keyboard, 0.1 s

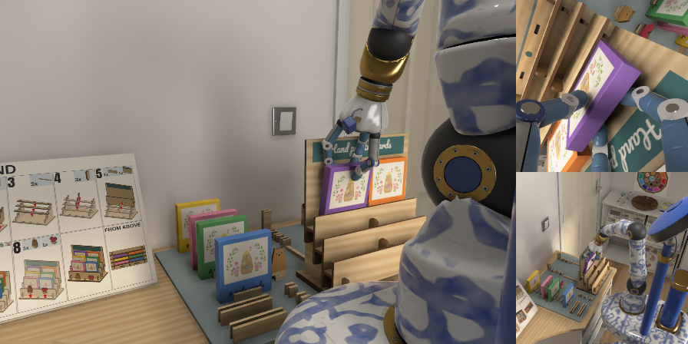R 180 131 717, -18 93 31, -45 -36 82, 39, tips 0 -25 147, 25 12 147, -26 12 147. Base. Camera 382, 0 19 98, 100 1 0

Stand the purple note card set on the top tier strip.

> r3 i1 x3 middle 1 0 0
